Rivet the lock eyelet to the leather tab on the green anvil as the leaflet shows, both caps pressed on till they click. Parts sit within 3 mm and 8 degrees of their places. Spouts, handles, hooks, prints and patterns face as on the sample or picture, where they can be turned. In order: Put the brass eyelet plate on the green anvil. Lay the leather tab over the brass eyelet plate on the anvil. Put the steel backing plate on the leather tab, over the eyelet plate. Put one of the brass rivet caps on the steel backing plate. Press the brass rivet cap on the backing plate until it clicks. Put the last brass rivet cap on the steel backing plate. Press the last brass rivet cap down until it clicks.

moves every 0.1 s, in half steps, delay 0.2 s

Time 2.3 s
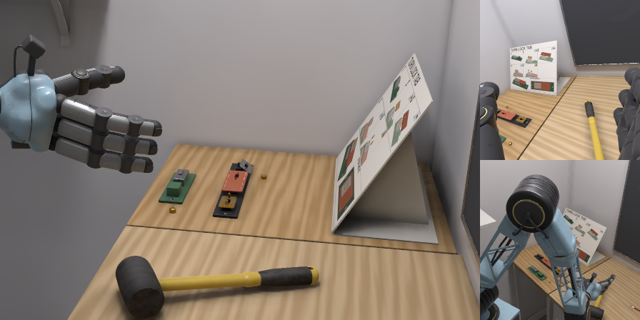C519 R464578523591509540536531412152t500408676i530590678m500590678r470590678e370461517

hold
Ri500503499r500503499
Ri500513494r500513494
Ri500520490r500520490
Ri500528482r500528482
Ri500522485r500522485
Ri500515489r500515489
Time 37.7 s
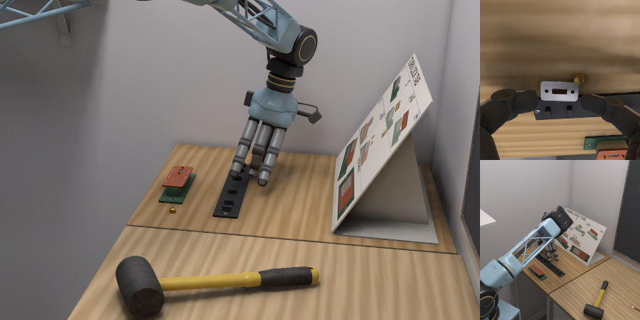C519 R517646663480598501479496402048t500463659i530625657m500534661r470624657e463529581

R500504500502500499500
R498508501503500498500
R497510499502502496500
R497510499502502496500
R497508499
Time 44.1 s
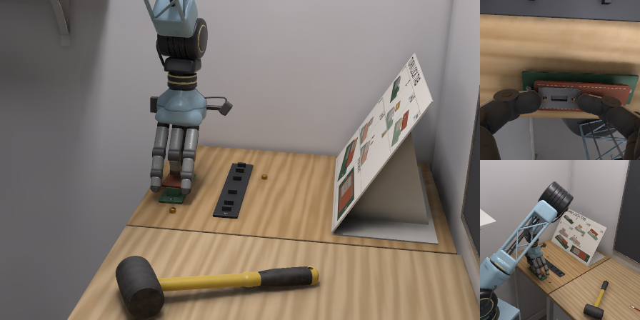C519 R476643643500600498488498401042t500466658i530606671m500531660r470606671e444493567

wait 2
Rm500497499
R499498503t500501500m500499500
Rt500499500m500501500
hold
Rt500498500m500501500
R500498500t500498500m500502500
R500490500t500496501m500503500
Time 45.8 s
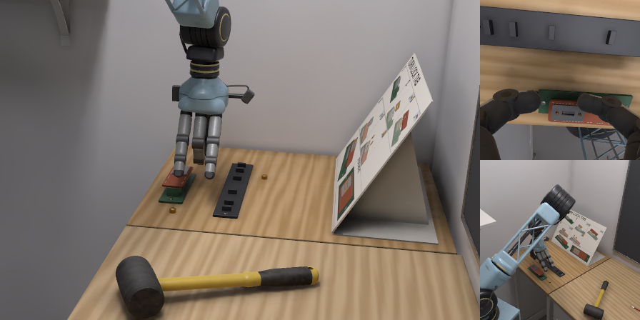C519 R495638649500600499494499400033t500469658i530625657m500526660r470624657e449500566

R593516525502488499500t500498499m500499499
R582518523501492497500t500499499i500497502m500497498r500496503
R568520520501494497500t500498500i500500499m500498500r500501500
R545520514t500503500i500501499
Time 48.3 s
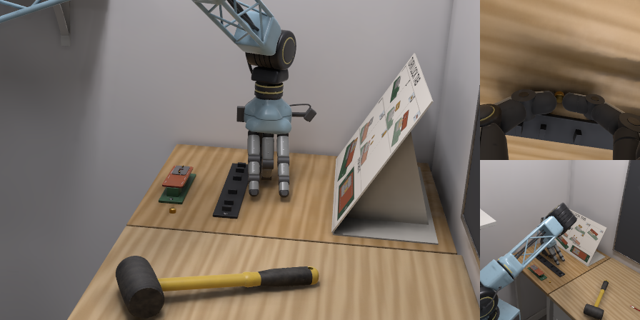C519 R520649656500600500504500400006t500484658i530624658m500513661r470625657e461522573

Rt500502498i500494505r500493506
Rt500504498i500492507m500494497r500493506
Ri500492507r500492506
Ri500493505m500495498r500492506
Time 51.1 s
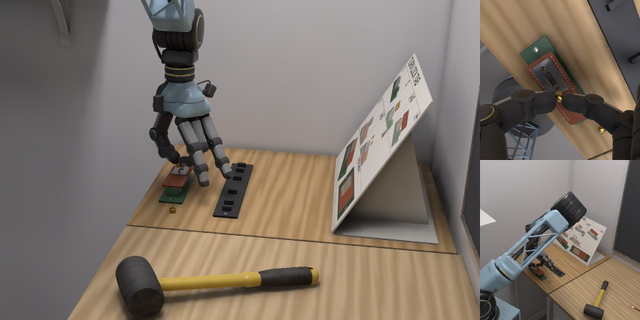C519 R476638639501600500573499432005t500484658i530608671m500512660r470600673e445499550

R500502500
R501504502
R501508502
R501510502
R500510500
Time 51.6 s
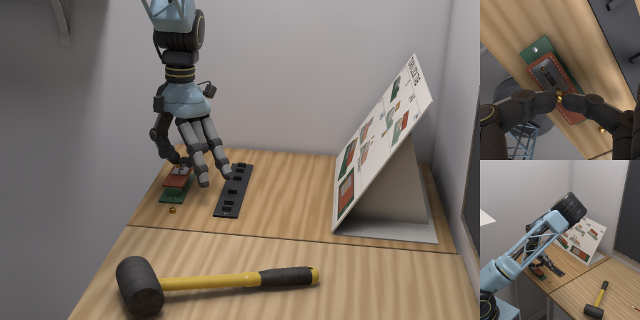C519 R476638639501600500573500432005t500484658i530608671m500512660r470600673e446500550

R500510500
R500512500
R500512500
R500508500
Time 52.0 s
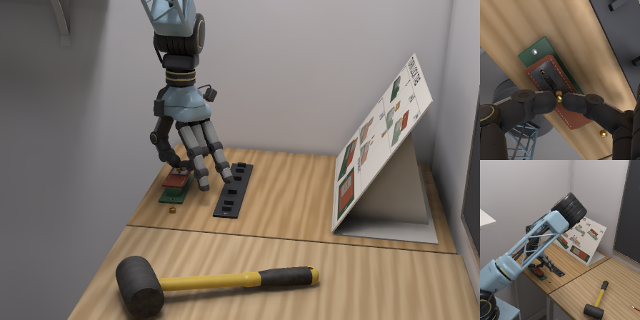C519 R476641639501600500573500432005t500484658i530608671m500512660r470600673e447501551

R500500500
hold
hold
hold
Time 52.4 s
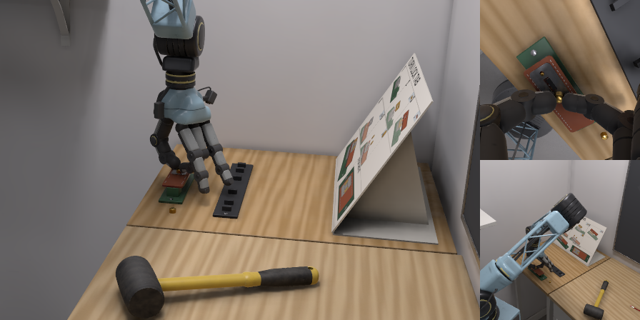C519 R476641639501600500573500432005t500484658i530608671m500512660r470600673e447501551

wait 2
R497498499t500502499i500502499m500497499
Rt500501500i500501500m500499500
Rt500499500m500501500
R500498500
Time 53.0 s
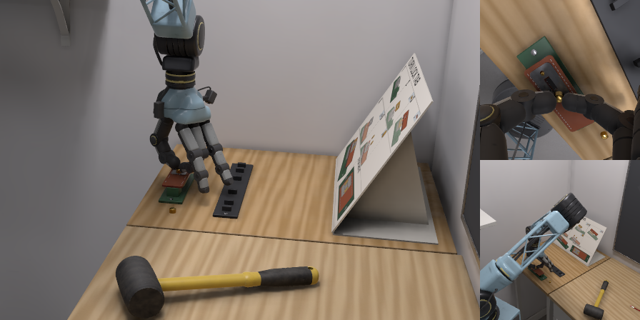C519 R476641639501600500573500432006t500484658i530608670m500512661r470600673e447501551

R500494500t500498500m500502500
R500488500t500502500i500517487m500498500r500524484
Rt500505500m500495500
Ri500515488
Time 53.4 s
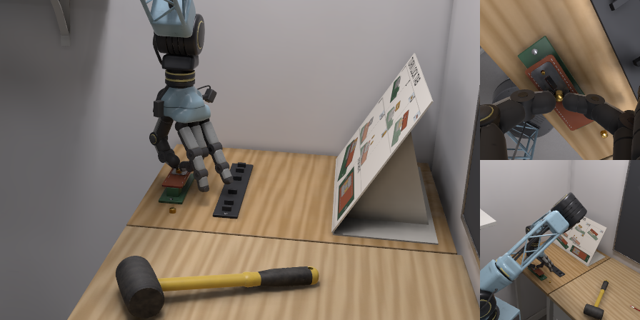C519 R476640639501600500573500432008t500483658i530610669m500513661r470604671e446500550

Rt500505500m500495499
Rt500504500
Rt500504500i500501499r500501499
Rt500500499i500499500m500497498r500499501
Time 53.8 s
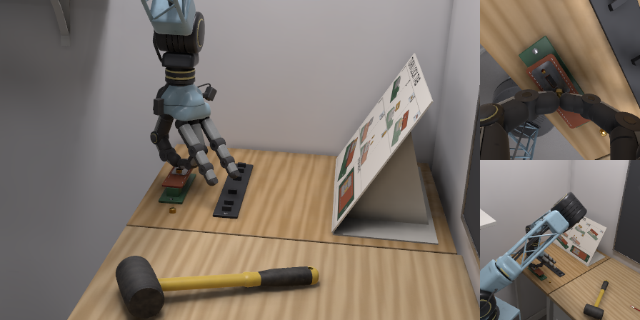C519 R476639639501600500573500432000t500488658i530625657m500509660r470624658e446500550

R500502500t500501499i500496503m500496498r500495504
R500506500i500496504m500495498r500493506
R500510500i500498502r500493505
R500518500r500493505
R500526500t500502499i500499501m500495498r500494504
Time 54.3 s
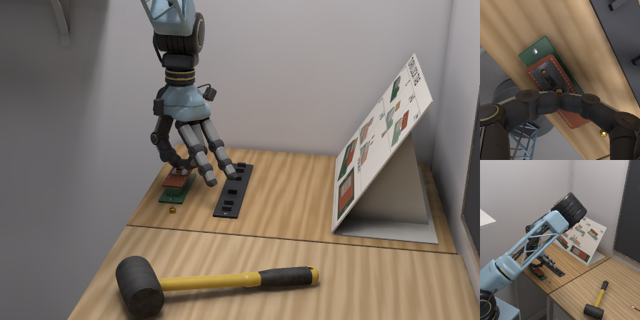C519 R476640639501600500573500432000t500488658i530618663m500508660r470618662e446500550

R500536500i500496503r500492505
R499542498i500495504r500492505
R499542498i500495504r500492505
Ri500496503r500494504
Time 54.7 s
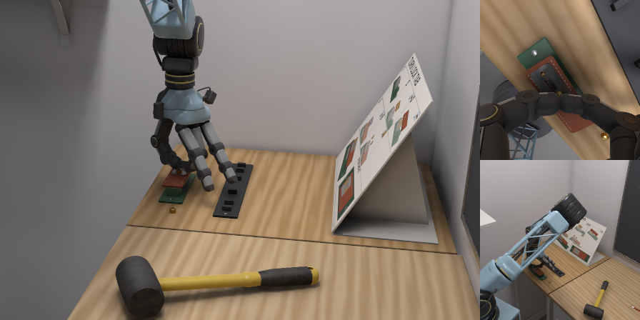C519 R476642639501600500573499432000t500489653i530615665m500508655r470609668e447501551

R501538497r500494504
hold
R501534497
R501516497
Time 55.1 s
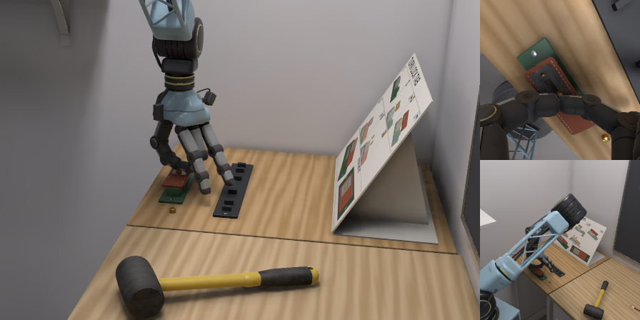C519 R476642639501600500573499432000t500489652i530612668m500508655r470603672e448502551

R499496498r500498501
R499484498
R498478497
R499474477500498500500m500495498
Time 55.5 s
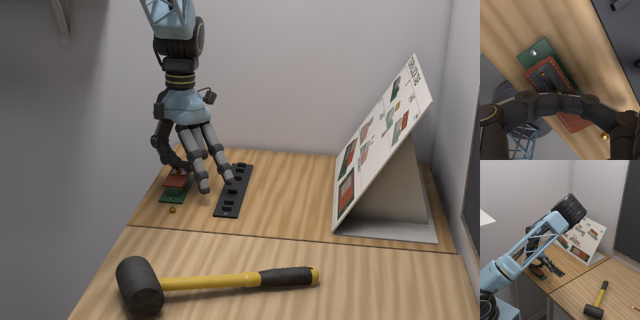C519 R476640639501600500573500432000t500488657i530612668m500507660r470601674e446501550

R500478452500494500500
R500490426501490502500t500500499i500503498m500499498r500506496
R499502410499488503500t500495500i500506495m500506500r500516490
R499514403498486501500t500492501i500506495m500511500r500520487
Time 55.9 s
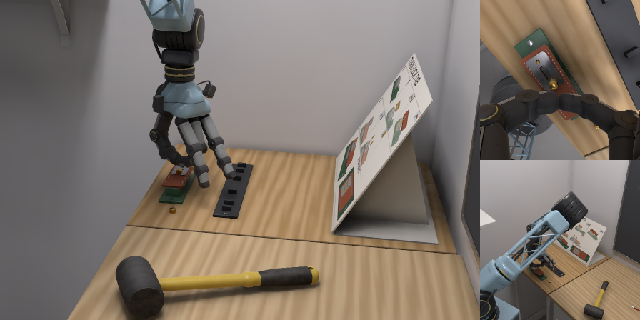C519 R476636632501600500575499434000t500488658i530612668m500507660r470600674e442497542

R498522406500486500500i500505496m500511500r500519487
R499528417500488500500t500495500r500511491
R500528433498492501500i500506495
R499526458r500502498
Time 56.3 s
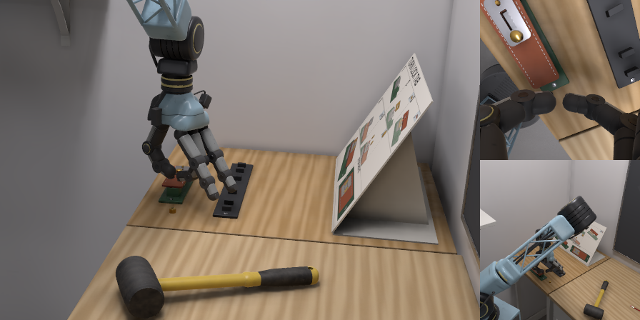C519 R475639613500600501581500442012t500481658i530614666m500517660r470622660e436498528

R499522479500498500500i500505496r500503497
R499514491i500505496r500503497
Ri500505496r500505496
Ri500505496
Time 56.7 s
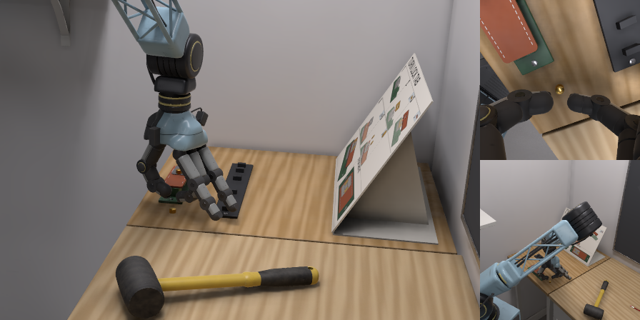C519 R475645605500600500583500445016t500480657i530617664m500519660r470621661e436500525

Ri500505495
R500502500
R501508502i500504496
R501518502
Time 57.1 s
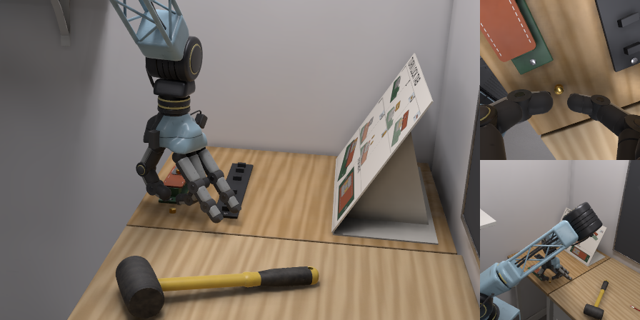C519 R475645605500600500583500445016t500479657i530621660m500519660r470623659e436500525

R501522502
R500522500
hold
R498504501i500505496
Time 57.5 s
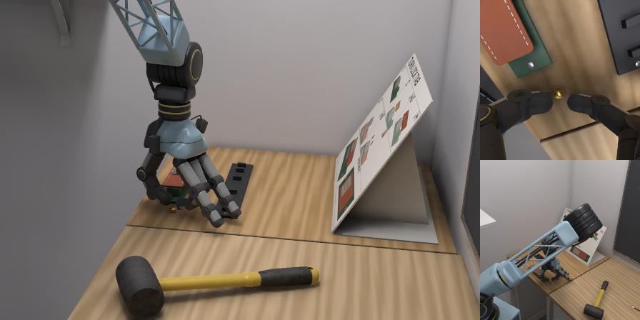C519 R475648605500600500583500445016t500479657i530621660m500519660r470623658e438503525

hold
Rt500503500i500503497m500497500r500501499
Rt500505500m500496500
Rm500496500
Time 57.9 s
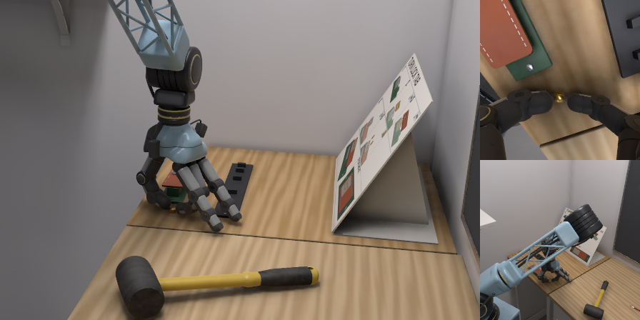C519 R475649605500600500583500445016t500480657i530625657m500519660r470623658e438503526

Rt500504500m500496500r500502498
Rt500503500m500496500
Rt500503500m500496500
Rt500499500m500499500
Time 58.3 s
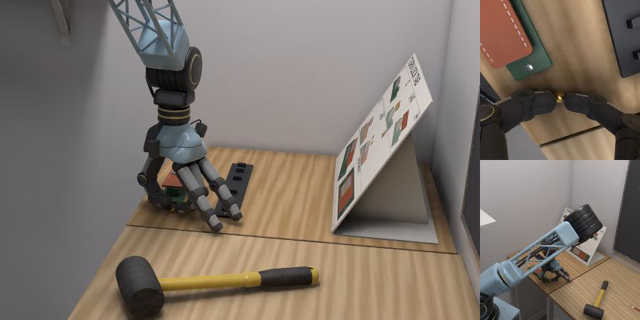C519 R475649605500600500583500445006t500484658i530624657m500514660r470622659e438503526

Rt500501499i500496504m500496498r500500499
Rt500501498i500493506m500496497r500496503
Rt500503498i500493506m500495497r500494505
Ri500492506r500495504
Ri500492506r500497502
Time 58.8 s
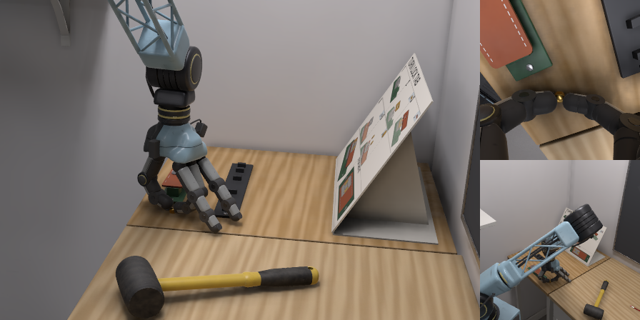C519 R475649605500600500583500445006t500484658i530620661m500513659r470617664e438503526

Ri500492506r500497502
R500496500i500492505r500497502
R500486500
R500472507i500494503m500496499
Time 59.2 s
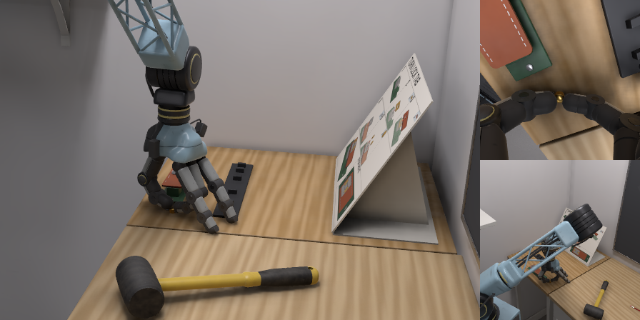C519 R475649605501600500583499445006t500484658i530613667m500513659r470612667e438502526

R500454519i500494504
R501448542i500493504
R502452568
R503466589498498501500i500497501m500495498
